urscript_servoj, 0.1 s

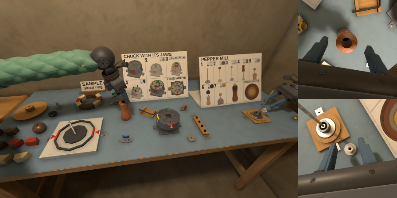R joints 61 59 -50 74 -70 96 99, 839 -526 910, -6 61 -79, 100 9 0, 44. L joints 96 66 -88 130 -90 80 -155, 624 250 993, 20 -17 -97, -64 -77 0, 78. Torso joints 579. Base. Head 12 36. Camera 147 17 1354, 79 17 -59, 21 -98 0
servoj([1.0722, 1.0274, -0.8686, 1.2926, -1.2232, 1.6691, 1.7224]) # right
rq_move(153) # right
servoj([1.6771, 1.1467, -1.5353, 2.2677, -1.5683, 1.3974, -2.7087]) # left
rq_move(74) # left
set_torso([0.579])
set_base([0.000, 0.000, 0.0000])
set_head([0.2072, 0.6233])

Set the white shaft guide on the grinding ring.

servoj([1.0671, 1.0267, -0.8697, 1.2897, -1.2240, 1.6654, 1.7170]) # right
set_base([0.000, 0.000, 0.0002])
